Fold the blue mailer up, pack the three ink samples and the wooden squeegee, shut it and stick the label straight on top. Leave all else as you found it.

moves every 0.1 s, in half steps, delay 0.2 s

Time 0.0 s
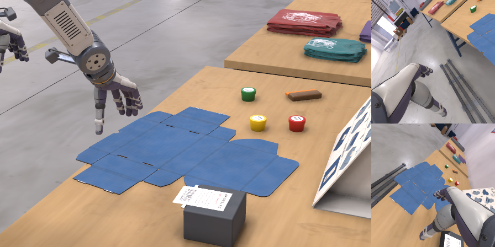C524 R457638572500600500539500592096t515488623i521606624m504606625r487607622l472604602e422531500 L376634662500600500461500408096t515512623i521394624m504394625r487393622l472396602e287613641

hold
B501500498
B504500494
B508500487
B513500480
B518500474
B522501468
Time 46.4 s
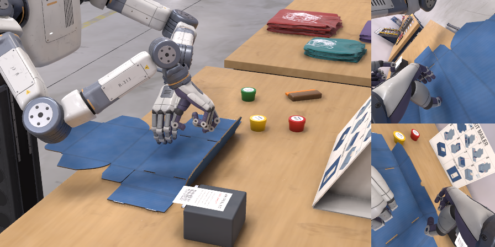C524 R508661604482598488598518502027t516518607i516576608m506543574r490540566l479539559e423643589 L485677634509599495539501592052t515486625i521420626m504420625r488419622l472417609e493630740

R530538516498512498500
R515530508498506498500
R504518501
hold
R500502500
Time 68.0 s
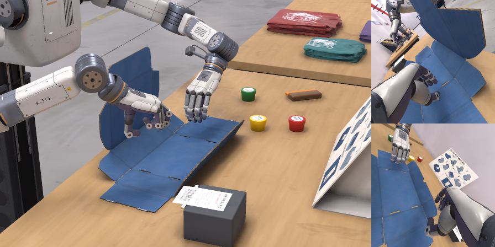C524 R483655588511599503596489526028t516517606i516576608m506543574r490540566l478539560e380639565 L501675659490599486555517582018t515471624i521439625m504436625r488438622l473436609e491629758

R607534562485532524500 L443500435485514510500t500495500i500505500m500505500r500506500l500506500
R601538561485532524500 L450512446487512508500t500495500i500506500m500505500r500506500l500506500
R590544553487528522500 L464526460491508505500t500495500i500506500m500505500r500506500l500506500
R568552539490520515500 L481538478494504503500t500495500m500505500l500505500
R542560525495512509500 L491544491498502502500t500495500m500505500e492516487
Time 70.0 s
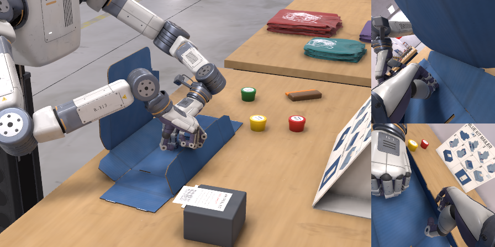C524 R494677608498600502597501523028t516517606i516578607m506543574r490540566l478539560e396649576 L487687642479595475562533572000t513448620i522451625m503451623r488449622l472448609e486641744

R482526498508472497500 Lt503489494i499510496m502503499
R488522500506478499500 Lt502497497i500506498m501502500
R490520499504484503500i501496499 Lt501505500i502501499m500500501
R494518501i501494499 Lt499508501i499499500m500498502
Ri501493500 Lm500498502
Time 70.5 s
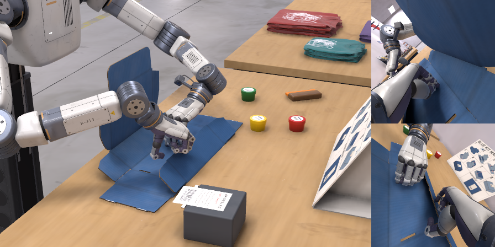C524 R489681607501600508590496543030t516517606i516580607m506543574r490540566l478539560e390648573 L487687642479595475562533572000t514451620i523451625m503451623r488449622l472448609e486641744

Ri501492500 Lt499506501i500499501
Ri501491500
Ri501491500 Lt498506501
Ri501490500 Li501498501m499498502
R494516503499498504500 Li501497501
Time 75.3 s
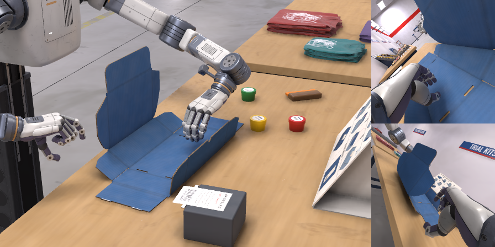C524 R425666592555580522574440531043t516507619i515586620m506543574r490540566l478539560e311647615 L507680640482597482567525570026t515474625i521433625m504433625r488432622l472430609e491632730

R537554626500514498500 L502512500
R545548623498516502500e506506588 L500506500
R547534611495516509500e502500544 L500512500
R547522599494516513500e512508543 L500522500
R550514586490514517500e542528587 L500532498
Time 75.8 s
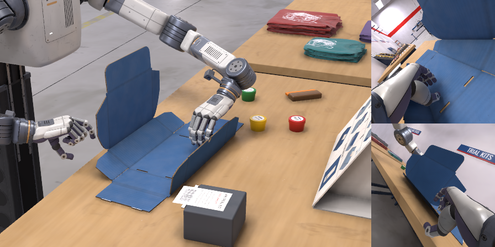C524 R432679622561578516575437521043t516507619i515586620m506543574r490540566l478539560e311651640 L509684640483597482568524569026t515474625i521433625m504433625r488432622l472430609e491631728

R554512575489514524500e573538625 L498542500
R554514559489512526500e580534616 L496550501t498501500
R543512535493508523500e565524576 L494550499
R526510513496504517500e541516539 L491548495t498505502
R512506500 Lt497508503
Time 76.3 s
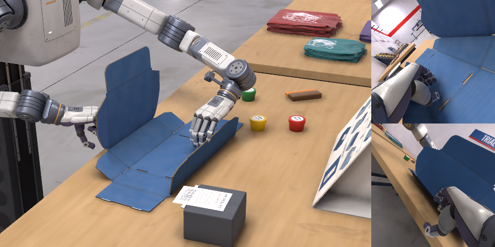C524 R444683643546589502587454516043t516507619i515586620m506543574r490540566l478539560e325657663 L510686640485597482568523570020t516468622i521433625m504433625r488432622l472430609e491632727

Lt496509503
Lt496510503
L489546495t495511504
Lt495511504
Lt495512504
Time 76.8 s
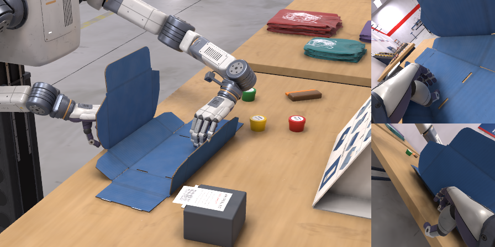C524 R445684643543590501589457516043t516507619i515586620m506543574r490540566l478539560e328658665 L510686640485597483568523570022t517469622i521433625m504433625r488432622l472430609e491631727

R505502493 Lt494513503
R503500492 Lt494513503
Lt494513502
Lt494514502
Lt493514502
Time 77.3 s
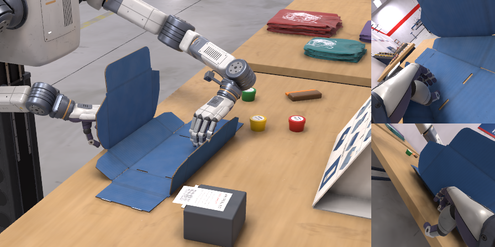C524 R444683643543590501589457516043t516507619i515586620m506543574r490540566l478539560e327658664 L510685640485597483568523570023t517471624i521433625m504433625r488432622l472430609e491631727

Lt493515502
hold
R511504494
R519504493e511512490 Lt492515502
R531504490498502500500e517522480
R539504489e524528469 Lt492516502
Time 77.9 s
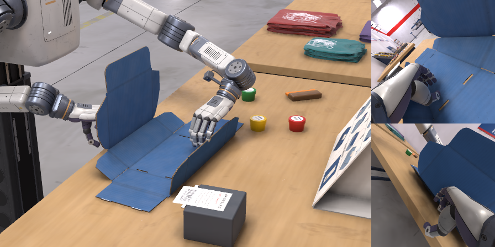C524 R445683642543590501589457516043t516507619i515586620m506543574r490540566l478539560e328659664 L509685640485597483568522570024t516472624i521433625m504433625r488432622l472430609e491631727

R545502488e527530462
R545500490500500498500e525526458
R545498492501500492500e520524453
R544496494503500490500i499503500e513522448
R544496496503498490500e517520445 Lt492515501
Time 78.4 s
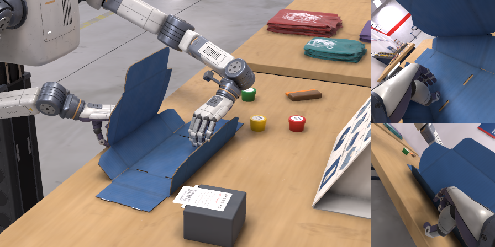C524 R454682641547589499587454516042t515507619i515585620m506543574r490540566l478539560e334666654 L509685640485597483568522570025t515473624i521433625m504433625r488432622l472430609e491631727

R546494496503498492500e523520448
R546494498503496494500i500503500e530520450
R546494498501496496500e534520451
R548496496i500504501e542520452
R550496493501498504500e551520455
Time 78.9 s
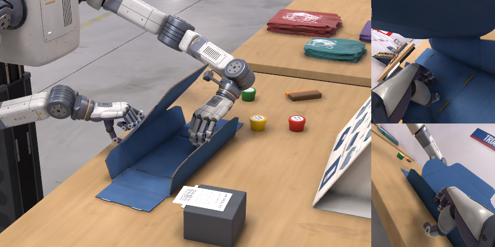C524 R463679642554584502583447517042t515507619i515585620m506543574r490540566l478539560e340670641 L509685640485597483568522570025t516473624i521433625m504433625r488432622l472430609e491631727

R551498489499496508500i499505500e558520450
R550502485500496512500i499506500e565518443 Lt492515501
R548506480498496516500e567514439
R545512476496498519500i499508500e567510445
R545516474495498521500i499509500e569508459
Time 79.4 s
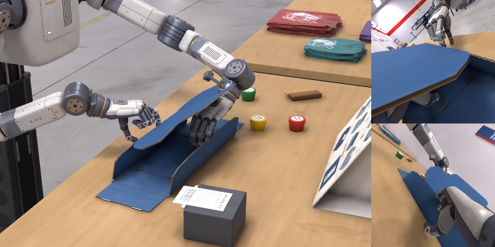C524 R473678640548588502586453520041t515507619i515583620m506543574r490540566l478539560e353675628 L509685640485597483568522570025t515473623i521433625m504433625r488432622l472430609e491632727

R545522474495496523500i499510500e571506470
R541522476497496521500i499511500
R534520479498498516500i498512500
R524516487500500512500i498513500 Lt492515502
R519516487i497515500
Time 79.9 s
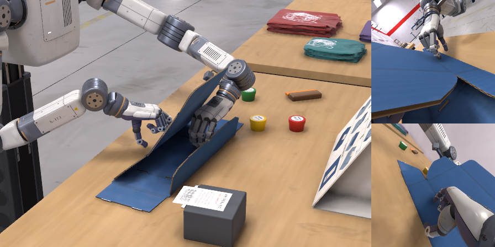C524 R480681636534594500591467525040t515507619i517581619m506543574r490540566l478539560e368676620 L509685640485597483568522570025t515473623i521433625m504433625r488432622l472430609e491632727

Ri497516500
Ri496518500 Lt494514503
Ri496519500
Ri496520500
Ri495521500
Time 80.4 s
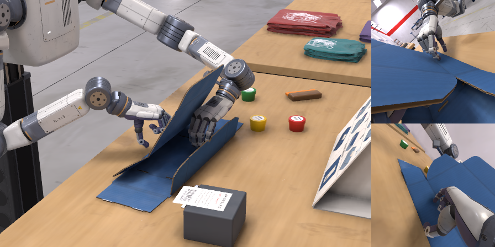C524 R480681636533594500591468525040t515507619i516581619m506543574r490540566l478539560e369676619 L509685640485597483568522570025t514473624i521433625m504433625r488432622l472430609e491632727

Ri495522500 Lt495514502
Ri496523499
Ri496522499
Ri497522498 Lt496514501
Ri497522498 Lt497514501
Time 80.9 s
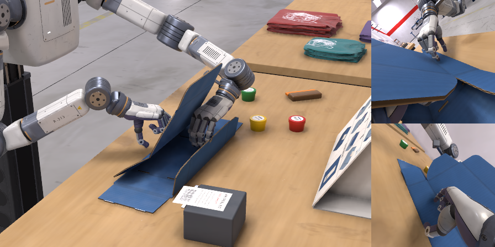C524 R480681636533594500591468525042t516507619i514585620m506543574r490540566l478539560e369676619 L509685640485597483568522570025t514473624i521433625m504433625r488432622l472430609e491631727

hold
R515516492
Ri498519498 Lt497514502
Lt498514503
Ri498517499
Ri499516499
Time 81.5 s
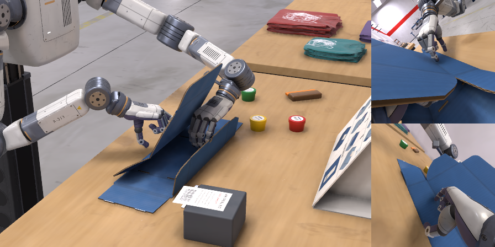C524 R480681636534594500591467525045t516507619i514590620m506543574r490540566l478539560e369676619 L509685640485597483568522570025t514473624i521433625m504433625r488432622l472430609e491632727

Ri499515499
Ri499514499 Lt499514502
Ri499512499
hold
Ri499511500
Ri499510500
Ri499509500 Lt499514503
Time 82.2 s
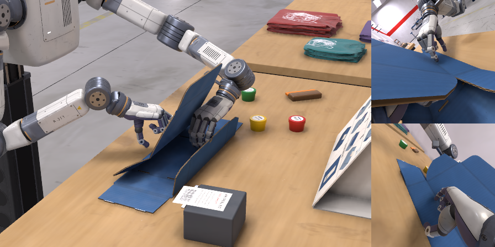C524 R480680635534594500591467525044t515507619i515590620m506543574r490540566l478539560e369676619 L509685639486597483568522570025t515472624i521433625m504433625r488432622l472430609e491632727

Ri499508500
Ri499508500
Ri499507500
Ri499507500 Lt499514502
R504516487501500504500i499506500 Lt500514502
R491512479502500500500
R473504465503498492500i499504500
R455496453504496485500i498500500
R439496452502494482500i499496500 Lt499516503
R431498453502494482500i500495500
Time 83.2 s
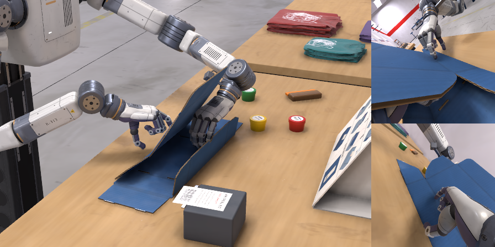C524 R475680631540591502588461526047t515507619i514595620m506543574r490540566l478539560e359674614 L510685639485597483568523570023t516471624i521433625m504433625r488432622l472430609e491631727

R427504455498492484500i500495500
R425508453496492488500i500496500
R427512449496490497500t499500500i500496500
R430514443493486505500t500499501i501499503e429394405 Lt499520501i500496500m500496500r500496500l500496500
R436514430490482513500t500490505i501514505e454372383 L494542501t499535499i500484500m500484500r500488500l500484500
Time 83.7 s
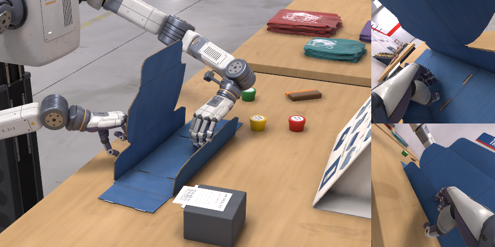C524 R456679620551586503581451533043t515507619i514588620m506543574r490540566l478539560e332657597 L509685639485597483568523570024t516472624i521433625m504433625r488432622l472430609e491631727

R439512417487480520500t499483504i501516504e480342365 L494528501501500504500t500550494i500473500m500473500r500479501l499478498
R443508409483476524500t500485502e503328370 L492510499506494499500t499554492i500477500m500477500r500476500l500481497
R448506410481474527500t502492500i500505499e525320388 L492496501515488492500t500551490r500484499l501490498
R467504422483468526500t501496499e538372424 L490498501519484487500t501538488r500492499
R483500434483460526500e546428452 L481492490516484484500t500503498l501497499
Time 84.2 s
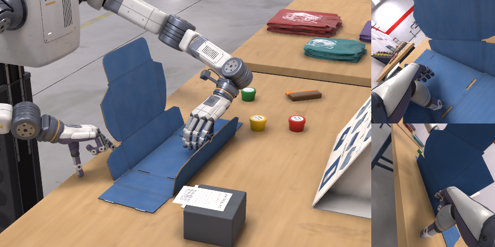C524 R439682599537593500579469553069t515490624i515604624m506543574r490540566l478539560e328618568 L507685638489599489566516573096t515520620i521405626m504405626r488406622l472406607e492631729

R490498441487456526500t499499500 L479500491514486486500t499483506
R493498446489458524500e545492476 L485502492509492491500t499481506
R496500452491462521500e535534493 L495508495504496497500t500483505
R499500460493464521500e531560502 L500514500502498498500t500491502
R499500466492466519500 L498524500
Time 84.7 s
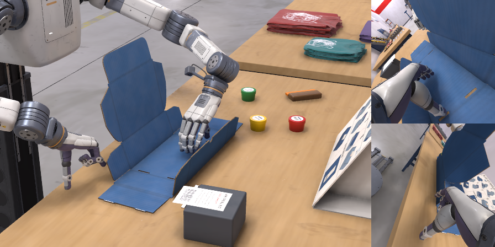C524 R436681584517599498559491580072t515488623i515606624m506543574r490540566l478539560e339611560 L505684637499600498559502580087t515506624i521404626m504405625r488404622l473403606e493628731

R501500474492474515500 L498532500
R500502484495486509500 L500536498
L500542502m500498500
L503542504t499495500
Lm500495502
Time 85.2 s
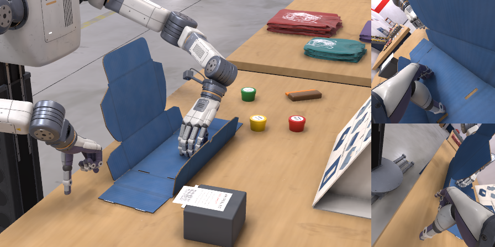C524 R435681579507600496544500590072t515488623i515606624m506543574r490540566l478539560e345619560 L504687636500600498559502581086t516507624i521404626m504408624r488404622l473403606e493629729

Lt499493501m500494502
L503542506t498492501m499494502
Lt498491501m499493502
Lt498490501
Lm499492502
R508504497 L503542504503500504500t498489502
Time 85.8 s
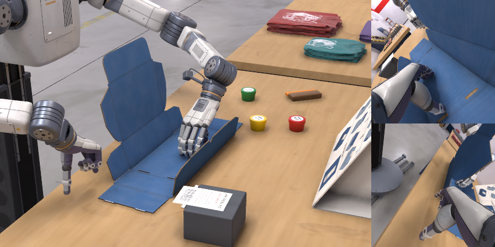C524 R435681579507600496544500590072t515488623i515606624m506543574r490540566l478539560e345619560 L504687637501600498559502581086t516506624i521404625m505406624r488404622l473403606e493629730

Lm498492502
R506504497 Lt497489502
Lt497488501
Lm498491502
Lt497487501m498491502
Lm498491502
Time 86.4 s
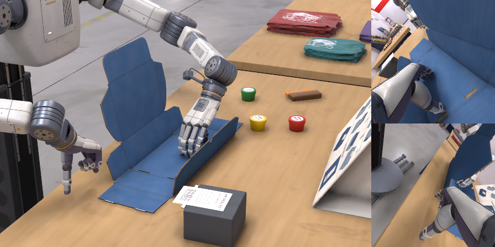C524 R435681579507600496544500590072t515488623i515606624m506543574r490540566l478539560e345619560 L504686637500600498559502581085t516505624i521404625m505406625r488404622l473403606e493629730

Lt497487502
hold
Lt497486501m497491501
Lt497486501m497490501
hold
Lt497486501
Lt497486501
hold
Lt497485501m497490501
hold
hold
hold
Lt497485501
hold
hold
Lt497484501
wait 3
R508506497
R513506506
R520508515
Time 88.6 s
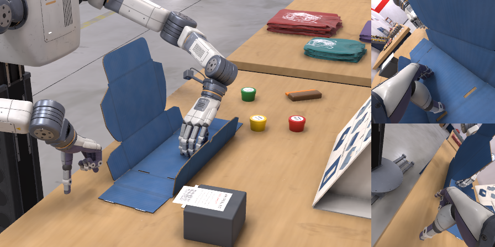C524 R435681580507600496544500590072t515488623i515606624m506543574r490540566l478539560e345620560 L505686637500600498559502581084t515503624i521404625m504404625r488404622l473403606e493629730

R533506522 Lt496484502
R545504518500498500500
R557496501
R562488482 Lt497484501
R568486479 L500544498t499493501i500501500m499498500
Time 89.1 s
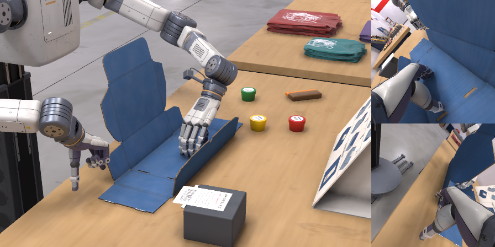C524 R441681584508600496544501590072t515488623i515606624m506543574r490540566l478539560e352628561 L504686637500600498559501581084t515503625i521404625m504404625r488404622l473403606e493629730

R571490487 Lt500492501i500504501m500502500
R572496498 Lt500487501i500506501m500503500
R572502513 Lt500486502
R566508528 Lt500487501
R560514538 Lt499489501i499503500m500500501
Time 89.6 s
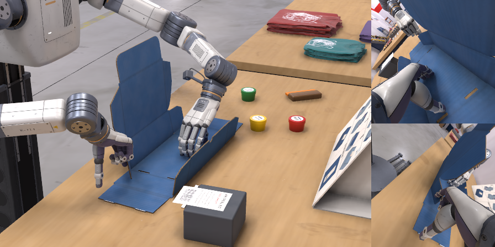C524 R457678582508600496543500590071t515488623i516605624m506543574r490540566l478539560e368637563 L504686636500600498559502581084t516506624i521406626m504407625r488404622l473403606e493629729

R547516548 Lt499490501i499502500m500499501
R535514554 Lt499490501
R521512550i499502499 Lt499491501i499500500
R512510533 Lt499492501m500498501
R506504497 Lt499493501
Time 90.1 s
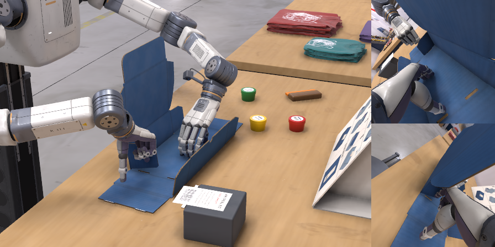C524 R468680595508600496544501590071t515488623i515604624m506543574r490540566l478539560e378642567 L504687636500600498559502581085t516506623i521406626m504407624r488404622l473403606e493629729

R505496461502502500500 Li500499500
R498482426502508502500i501502499 Lt499494501
R490470409502516502500i501501499 Lm500498501
R489460403500524502500i501500500
R496462408498528500500 Lt499495501
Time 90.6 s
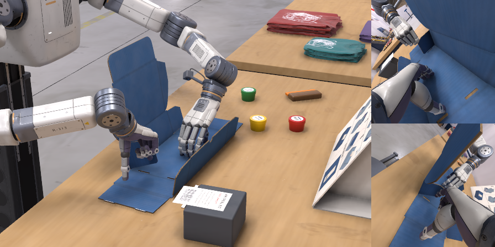C524 R467677588507600496547500588072t515488623i515606623m506543574r490540566l478539560e375639564 L504687636500600498559502581085t516506623i522406626m505407624r488404622l473403606e493629729

R523470412493526493500i500499501
R549480415490522487500
R570490420488518485500
R580498431488516485500 Lm499497501
R589512456490510489500
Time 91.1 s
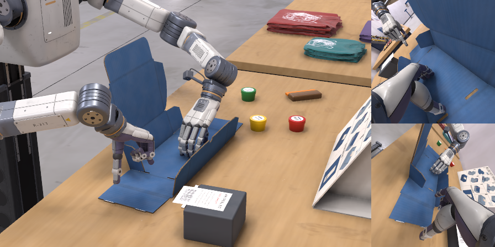C524 R471668566512599490564500577072t515488623i515606624m506543574r490540566l478539560e376635562 L504687636500600498559502581085t516507623i522406626m505407624r488404622l473403606e493629729

R593524484493506495500
R572540511
R542548525
R498542529
R467526527502498502500
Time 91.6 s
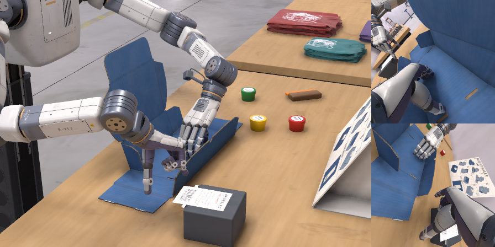C524 R490672560517597483569500572072t515488623i515606624m506543574r490540566l478539560e390638566 L504687636500600498559502581085t516507623i522406626m505407624r488404622l473403606e493629729

R449514527507496507500
R448512531514490516500
R459518542519482524500
R477522552522476527500
R495528565517472522500i503501500
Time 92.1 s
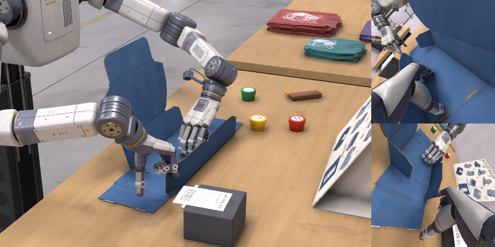C524 R480677568511599490566500575072t515488623i514605624m506543574r490540566l478539560e383639565 L504687636500600498559502581085t516507623i522406626m504407624r488404622l473403606e493629729

R506534578510472515500i505505499 Li499498500
R521536584503478510500i506510498
R533532580501486506500i506516496
R541516553i506511496 Lt499490502i499501500m499499501
R534508530t500511501i501495501 Lt499489502
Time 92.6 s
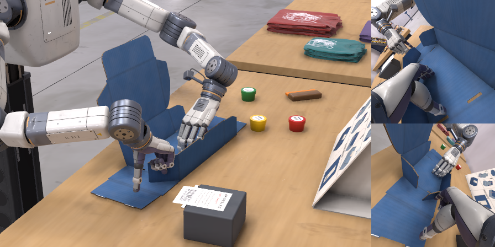C524 R480682586500600501552500585071t515488623i516604624m506543574r490540566l478539560e391643569 L504687637499600497560503580090t516510623i522405626m505405624r488404622l473403606e493630729

Rt500516501i498489502
R507504493t500515498i497489501
R496504482500502500500t500511493i498494499
R487502476500504500500t500512485i499497498 Lt499490502
R479498466500504500500i499494490
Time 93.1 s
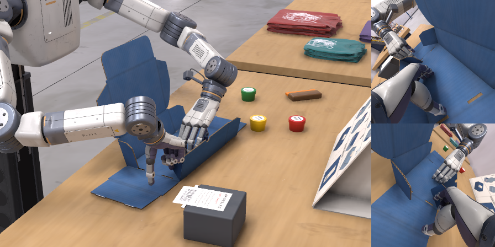C524 R483682590500600500552500586048t515504623i516592627m506543574r490540566l478539560e394643571 L504687637499600498559502580090t516509623i522404625m505405624r488404622l473403606e493629729

R475496461500504502500i500490484
R472498455502504502500t500503497i500495494 Li499501500
R473498451504502499500t500505498i500495498m500500498r500500498l501500498
R478500444506498497500t500499499i500499495m500501500r500500501l501500500
R482502440508494497500m500500501r500500501 Lt499491501
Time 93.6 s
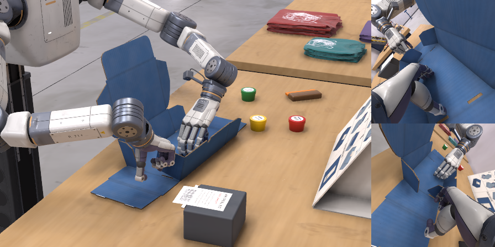C524 R476680581500600500554500584032t515516609i515581616m506543574r490540566l478539560e386641567 L504687637499600498559502580090t516510623i522404625m505405624r488404622l473403606e493629729

R488506439511490494500m500500501l500500501
R492510439511488494500
R497518448511486494500 Li499501500
R500526458510488497500
R505530473506492499500
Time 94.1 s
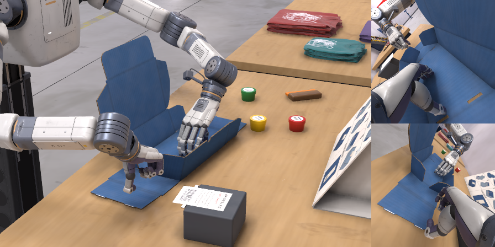C524 R471681566505599509547489588032t515514608i515580609m506544574r490540566l479539560e386639566 L504687637500600498559502580090t516509623i522404625m505405624r488404622l473403606e493629729

R504534483502496500500
R505534491 Lt499492501
R505530493
R505524495
R506518497
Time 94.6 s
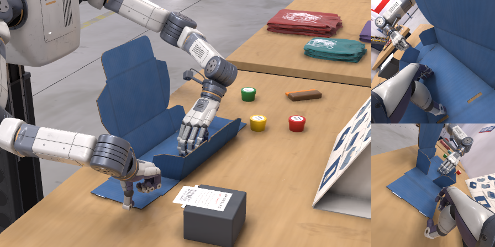C524 R471687563506599512543486589032t515514608i515580609m506544574r490540566l479539560e389640567 L504687637500600498559502580090t516509623i522404625m505405624r488404622l473403606e493629729

R506520497
R506522497
R506520497
hold
Rt500500501
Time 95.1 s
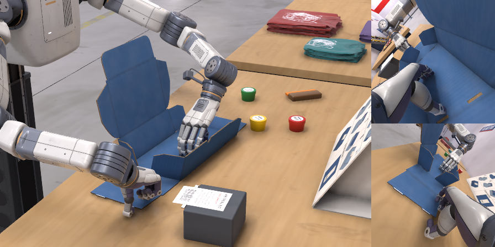C524 R471690563506599512543486589032t515514608i515580609m506544574r490540566l479539560e389641568 L504687637500600498559502580090t516509623i522404625m505404624r488404622l473403606e493629729

hold
hold
R487510506502508502500e465502495 L504544501
R472510516502516502500e434504493 L504546501
R468510518t501499501 L504548503
R480510517 L503550504
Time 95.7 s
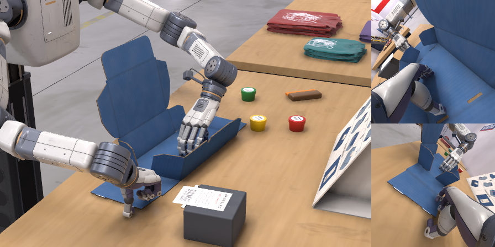C524 R469690564506599511547487588031t514515608i515580609m506544574r490540566l479539560e383641567 L504687637500600498559502580090t516509623i522404625m505405624r488404622l473403606e493629729

R496512515
R508514515t502499501 L504550503
R512516513
R513514510t502499502
R513514510t502499502
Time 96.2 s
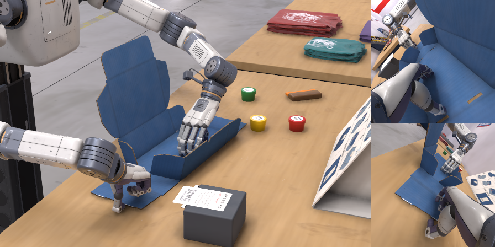C524 R465690569507599511550487586032t515515608i515580609m506544574r490540566l479539560e379642567 L504687637500600498559502580090t516509623i522404625m505405624r488404622l473403606e492629729

R513516510
R511516509
R509516507
R509512505
R509508505t501502501
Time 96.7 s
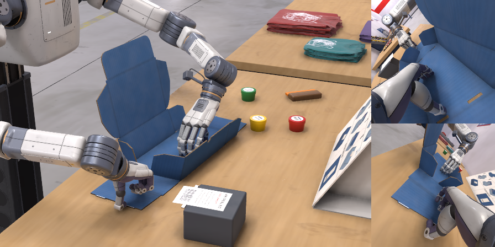C524 R466690570507599510550488586034t516512609i515580609m506544574r490540566l479539560e379642567 L504687637500600498559502580090t516509623i522404625m505405624r488404622l473403606e492629729

R509504505504500499500
R507498505t501503500
R506494503t500504499
R506488501t501505498
R508486499t501506498
